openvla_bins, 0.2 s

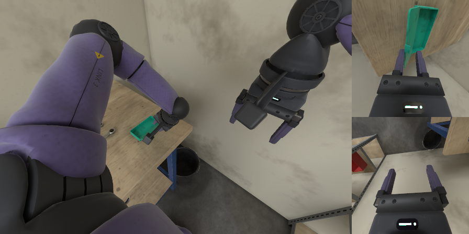R 154 19 262, 0 70 72, -77 -46 45, 68. L -69 34 523, -42 33 84, -64 -77 -2, 24. Camera 465, 0 -70 -72

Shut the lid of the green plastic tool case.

128 128 128 128 128 128 255 117 114 127 118 135 121 91
